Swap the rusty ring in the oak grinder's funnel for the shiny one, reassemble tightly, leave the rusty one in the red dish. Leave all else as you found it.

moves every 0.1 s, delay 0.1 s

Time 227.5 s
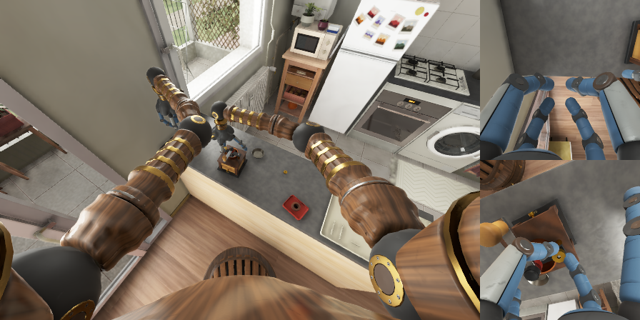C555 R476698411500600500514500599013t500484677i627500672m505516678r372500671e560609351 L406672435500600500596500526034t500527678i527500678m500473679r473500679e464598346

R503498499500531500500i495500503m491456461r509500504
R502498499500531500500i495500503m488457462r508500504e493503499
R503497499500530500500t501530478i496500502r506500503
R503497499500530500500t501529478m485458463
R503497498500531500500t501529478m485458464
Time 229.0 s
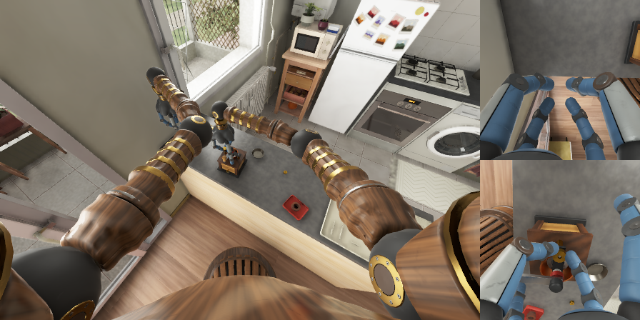C555 R476698411500600500590500543012t500483677i617500677m511515677r385500677e560614348 L406672435500600500596500526034t500527678i527500678m500473679r473500679e464598346

Rt500499499m498501499
Rt500499499m498502499
Rt500494500i511500495m495508501r489500494
R501499498t500491501i516500491m491510502r483500491
Rt500493501i517500490m491510502r483500490
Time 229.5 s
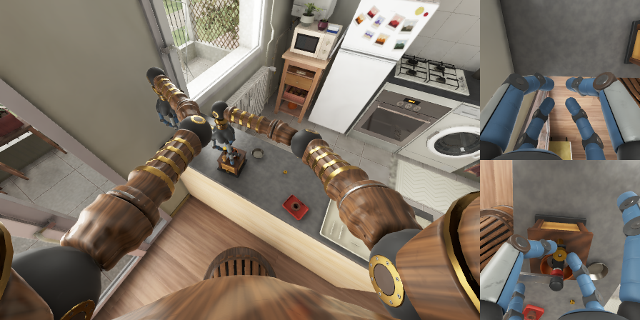C555 R476698411500600500590500543028t500476678i626500672m506523677r376500673e560614348 L406672435500600500596500526034t500527678i527500678m500473679r473500679e463598346

Rt500498501i515500489m494504501r484500489
R501494499i513500490r486500489
R501484499i509500492
R501472499500499500500i506500495r494500495
R501462498500496500500r497500498e503482509
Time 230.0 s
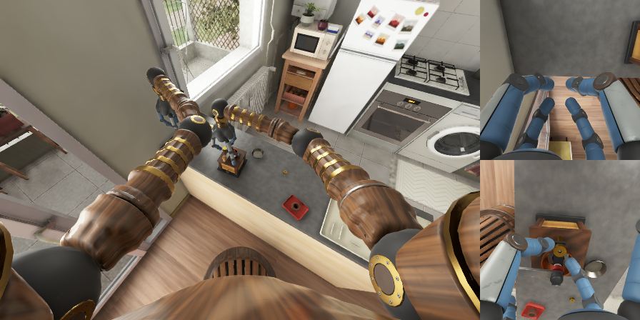C555 R476691411500600500590500543034t500474679i644500659m500527678r357500659e561613349 L406672435500600500596500526034t500527678i527500678m500473679r473500679e463598346

R510462496500494500500r498500498
R529471493499493500500r499500499
R544483491499492500500
R552493489499492500500e545503492
R555499488499492500500r499500500e546503489
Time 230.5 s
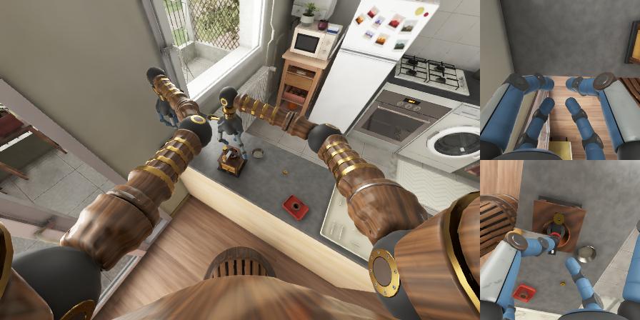C555 R493678408500600500583500555034t500474679i646500657m500527678r355500658e580610348 L406672435500600500596500526034t500527678i527500678m500473679r473500679e463598346

R555500488499493500500e545504486
R553500488499493499500e542504484
R553500488499493499500e540503483
R553500488499493499500e540501481
R553500488499493499500e539499480
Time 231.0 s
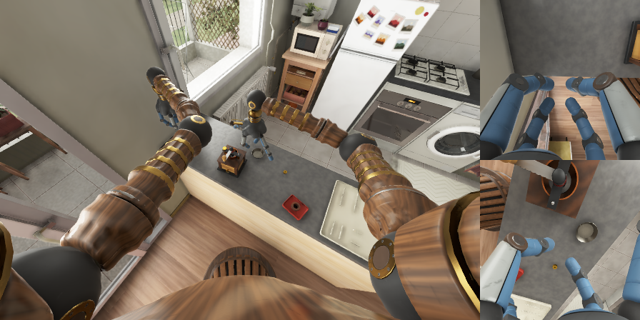C555 R519678403499600500576500565034t500474679i646500657m500527678r354500657e601612341 L406672435500600500596500526034t500527678i527500678m500473679r473500679e463598346

R553501488499492500500e536500479
R553504488499492500500e535500477
R550511489500493499500e530502477
R545521490500493499500e524505477
R538531491499492500500e517509479
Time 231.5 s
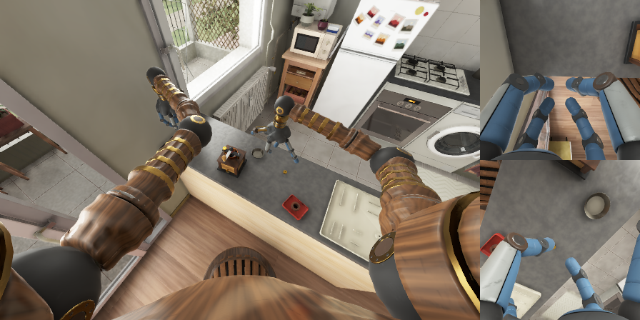C555 R549684397499600500564500577034t500474679i646500657m500527678r354500657e625613324 L406672435500600500596500526034t500527678i527500678m500473679r473500679e462598347

R532539492499492499500e511511481
R528543493500493499500e506513484
R527544494500493499500e505513484
R526543493500493500500e504512486
R525539493501494500500e503510488
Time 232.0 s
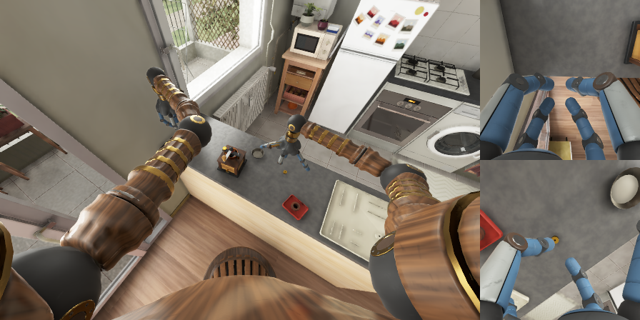C555 R566708393500600499552501585034t500474679i646500657m500527678r354500657e631620313 L406672435500600500596500526034t500527678i527500678m500473679r473500679e462598347

R521532494501495500500
R514522496501496500500
R507512497
R502504498500500499500
hold
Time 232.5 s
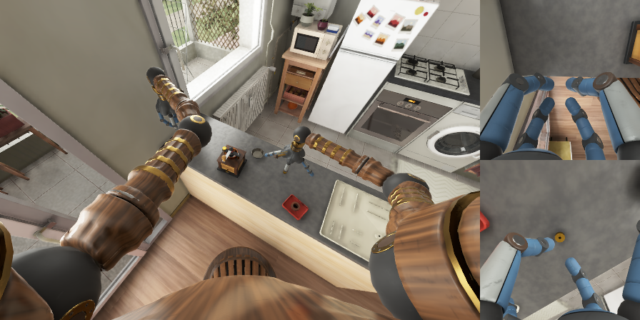C555 R573719392499600500547500588034t500474679i646500657m500527678r354500657e632623308 L405672435500600500596500526034t500527678i527500678m500473679r473500679e462598347

hold
hold
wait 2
R498498499
hold
R498499499
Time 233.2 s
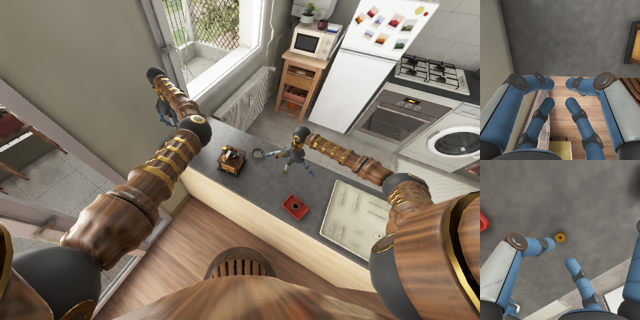C555 R573719392500600500547500588034t500474679i646500657m500527678r354500657e632623309 L406672435500600500596500526034t500527678i527500678m500473679r473500679e462598347

hold
hold
R499507499
R499516498
R499521498
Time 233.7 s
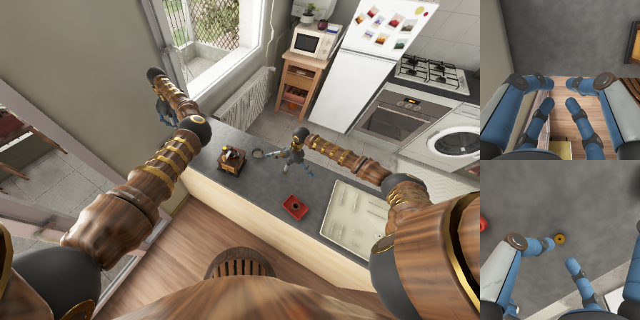C555 R573721392500600500547500588034t500474679i646500657m500527678r354500657e631624309 L406672435500600500596500526034t500527678i527500678m500473679r473500679e462598347

R500522499e490507504
R499520499e491505505
R499516498
R499513498
R499511498
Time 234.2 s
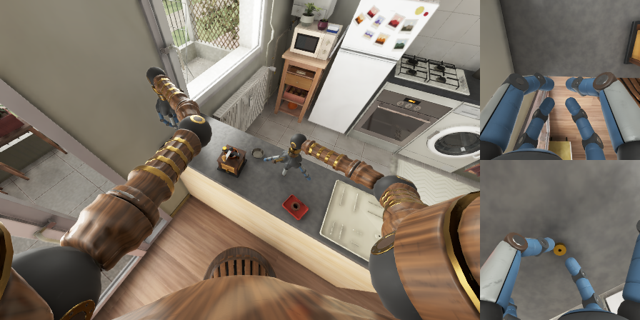C555 R573733392500600499547501588034t500474679i646500657m500527678r354500657e627629309 L406672435500600500596500526034t500527678i527500678m500473679r473500679e462598347

R499506499
R499501499
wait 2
Rt500502500m500498500
Rt500504500m500496500
Rt500504500
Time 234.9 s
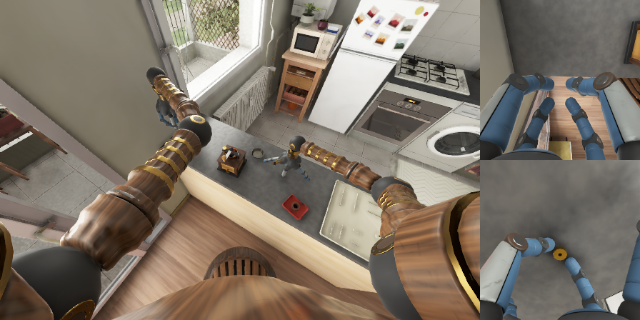C555 R573735392500600500547500588032t500475679i646500657m500526678r354500657e626630308 L406672435500600500596500526034t500527678i527500678m500473679r473500679e462598347

Rt500504500m500496500
Rt500504500m500496500
Rt500504500m500496500
Rt500504500m500496500
Rt500499500m500499500
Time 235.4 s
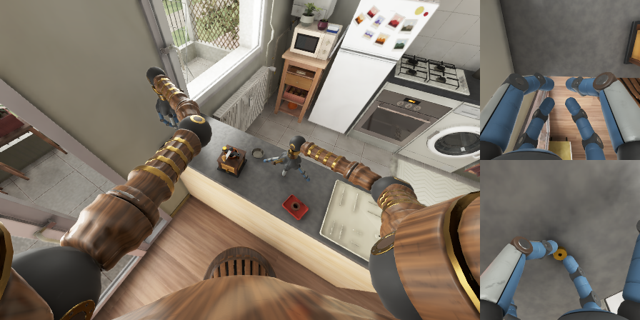C555 R573735392500600500547500588021t500481679i646500657m500521679r354500657e626630308 L406672435500600500596500526034t500527678i527500678m500473679r473500679e462598347

Rt500503498i498500502m500495497r501500501
Rt500506496i493500506m500490494r505500504
R499498499t500509495i493500506m500488493r509500508
R499490499i492500506
R499479499i492500506m500490495r508500506
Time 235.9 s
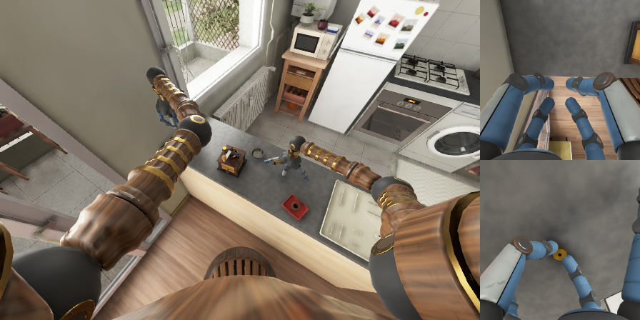C555 R573735392500600500547500588018t500482678i640500663m500519677r360500663e626629308 L406672435500600500596500526034t500527678i527500678m500473679r473500679e462598347

R497468499500499500500i492500506r508500506e507487506
R492460500i492500505r508500506e507483509
R483454501i492500505r508500505e502484514
R475452502500499500500i492500505r504500503e498484518
R472452502i492500505e495484521
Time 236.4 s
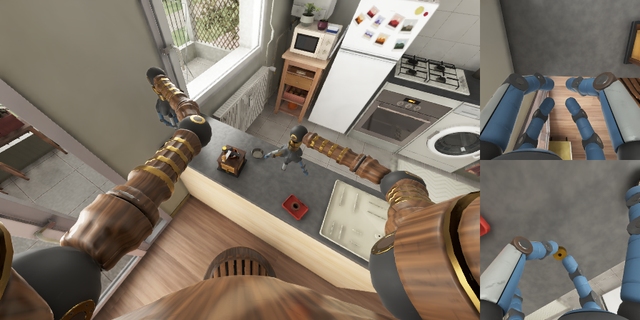C555 R568715393500600500546500589018t500482678i628500671m500519678r372500672e631623310 L406672435500600500596500526034t500527678i527500678m500473679r473500679e462598347

R471451503499499500500i492500504r502500501e493483523
R472451503r500500499e491483523
R471452502e489482524
R467455503500499500500t500508496i496500501e485483526
R461461504e479485529
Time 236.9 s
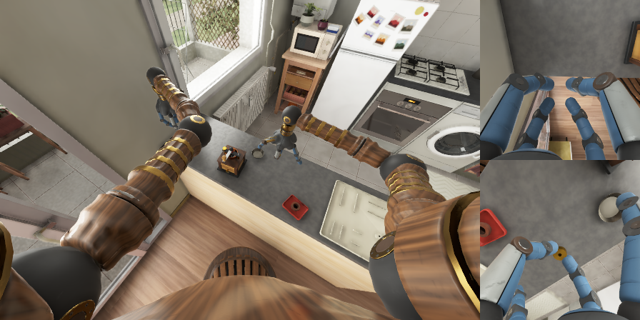C555 R553688394500600500545500589018t500482678i618500676m500519678r377500675e629613320 L406672435500600500596500526034t500527678i527500678m500473679r473500679e462598347

R454473505500499500500e471490531
R448485505e463495531
R445494505499499500500e459498529
R444498506500499500500e455499528
R444500506e455499525
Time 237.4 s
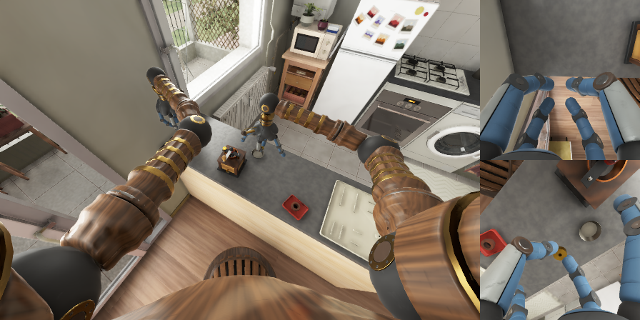C555 R526678398500600499543501590017t500482678i615500677m500519678r377500675e613609335 L406672435500600500596500526034t500527678i527500678m500473679r473500679e463598346

R445500505501499501500e454498523
R448503505e455499519
R453508504501499500500e457501515
R469515502501499500500e469504508
R487519501
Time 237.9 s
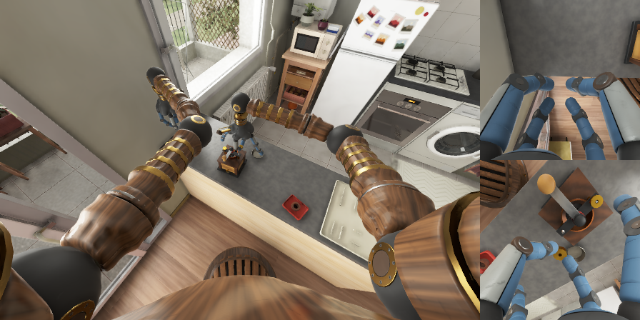C555 R498682401501600499542500591017t500482678i615500677m500519678r377500675e587608347 L406672435500600500596500526034t500527678i527500678m500473679r473500679e464598346

R498513500
hold
hold
hold
hold
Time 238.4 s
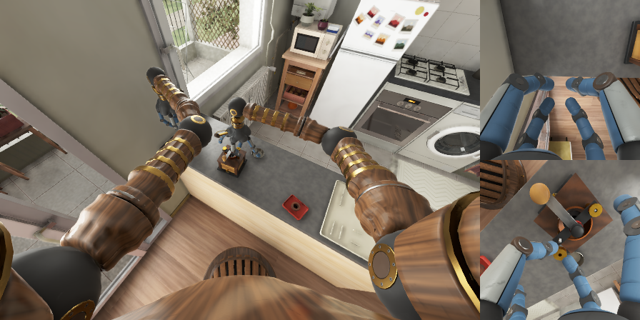C555 R497686401500600500542500591017t500482678i615500677m500519678r377500675e586610347 L406672435500600500596500526034t500527678i527500678m500473679r473500679e463598346

hold
R500506498500499500500
R500513498m498489495
R500515498
R500512499
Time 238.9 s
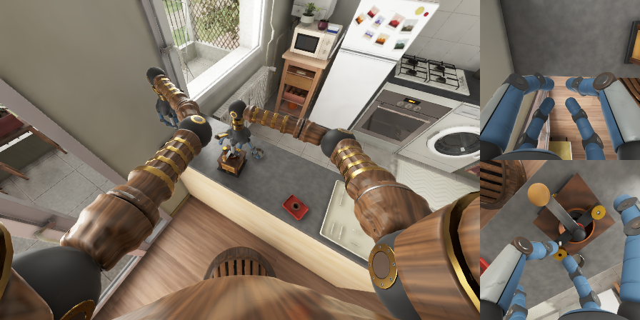C555 R497691401500600500541500591018t500482678i615500677m499519678r377500675e585612346 L406672435500600500596500526034t500527678i527500678m500473679r473500679e463598346

R500507498
Rm501489494
hold
hold
hold
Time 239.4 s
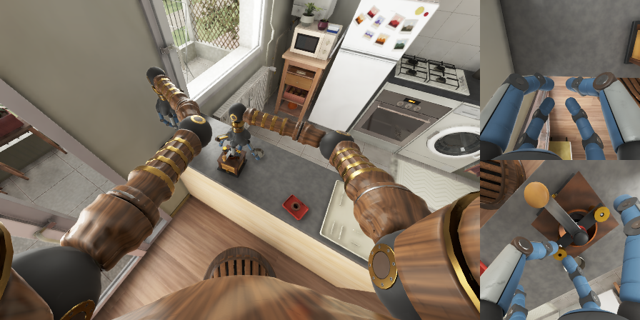C555 R497693401500600500541500591017t500482678i615500677m500519678r377500675e585613345 L406672435500600500596500526034t500527678i527500678m500473679r473500679e463598346

hold
hold
R501499499
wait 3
R499501498
R499503498
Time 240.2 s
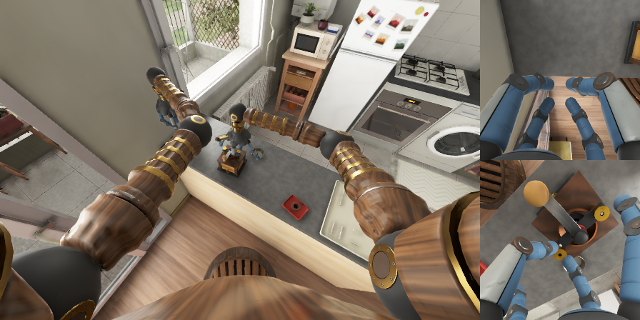C555 R497693401500600500541500591017t500482678i615500677m500519678r377500675e585613345 L406672435500600500596500526034t500527678i527500678m500473679r473500679e463598346

R499503499
R500502499
R500502499
R501503499
R500502499
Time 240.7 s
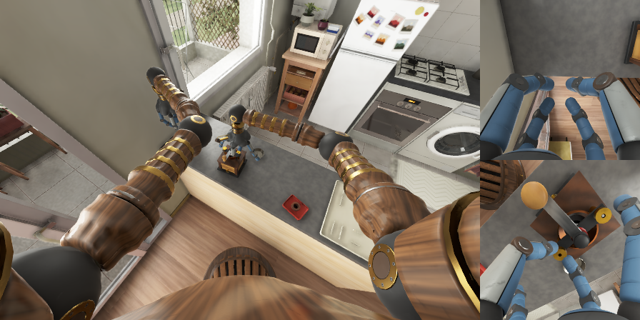C555 R497695401500600500541500591017t500482678i615500677m500519678r377500675e585614345 L406672435500600500596500526034t500527678i527500678m500473679r473500679e463598346

R500502498
hold
hold
Rm499489494
hold
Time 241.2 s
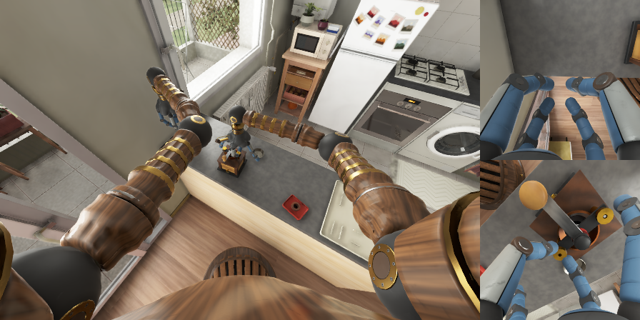C555 R497696401500600500541500591017t500482678i615500677m500519678r377500675e584615345 L406672435500600500596500526034t500527678i527500678m500473679r473500679e463598346

Rt500506497m499491495r495500497
Rt500502499m500497499r498500499
Rt500499500m501500500r499500500
Rt500499500m501501500r501500500
Rt500498500m500502500
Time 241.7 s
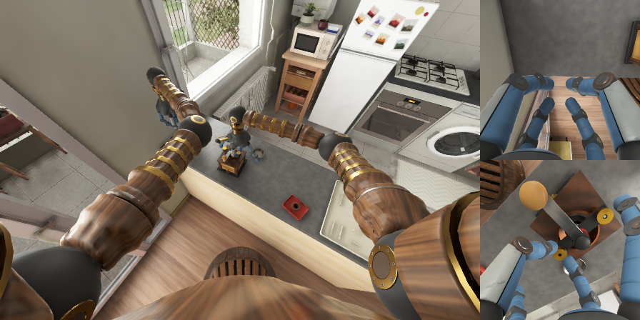C555 R497696401500600500541500591020t500481678i615500677m500521679r377500675e584615345 L406672435500600500596500526034t500527678i527500678m500473679r473500679e463598346

Rt500497500m500502499
Ri506500498r495500497
hold
R501499500t500499500i514500493r489500493
R502500502t500498501i517500490m500501501r486500490
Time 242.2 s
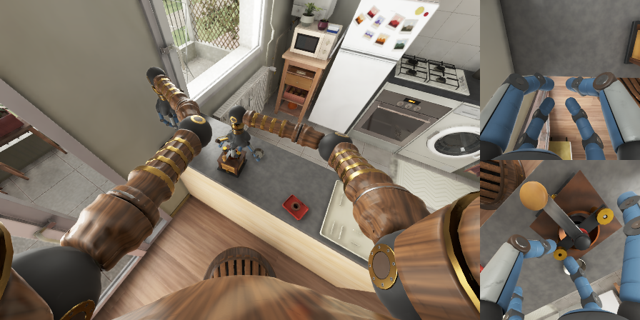C555 R497696401500600500541500591025t500478678i621500675m500523678r373500672e584615345 L406672435500600500596500526034t500527678i527500678m500473679r473500679e463598346

R502501505i516500489r486500490e495495504
R496501511i514500489r489500491
R489499513i510500492r493500494
R485499496t500503498i506500495
R487500477
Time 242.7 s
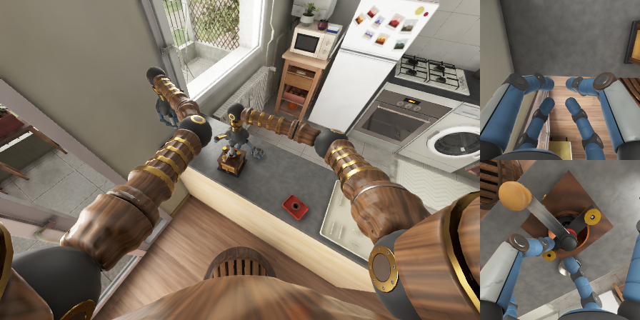C555 R494696406500600499541500591030t500475680i643500660m500524679r356500660e580613347 L406672435500600500596500526034t500527678i527500678m500473679r473500679e463598346

R501500479i501500499
R517499492i502500499r499500499e514501496
R522499491e517500495
R519499487e516503494
R516500501t500499501m494495498e507500498
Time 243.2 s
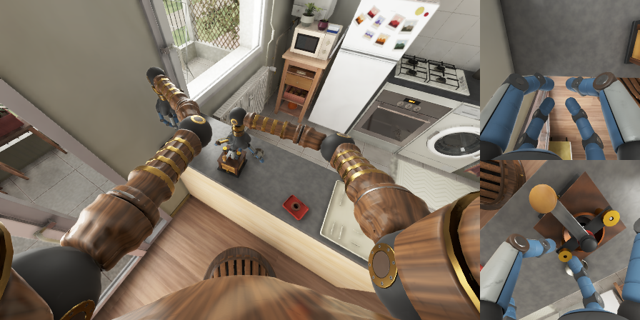C555 R498696398500600500541500591033t500476678i646500658m503529681r355500658e586615344 L406672435500600500596500526034t500527678i527500678m500473679r473500679e463598346

R513500519m496494497e496494504
R499499517m499498499
R483499506m501500500
R478499507
R482499512t500503499
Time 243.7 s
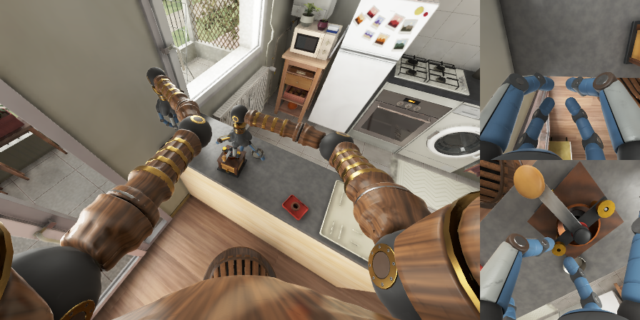C555 R498697403500600499541501591031t500473680i646500658m499524679r355500658e585614345 L406672435500600500596500526034t500527678i527500678m500473679r473500679e463598347

R485499496t500504498
R488499477e499503499
R502499479t500500499
R517498492t500499500r499500499
R521499491
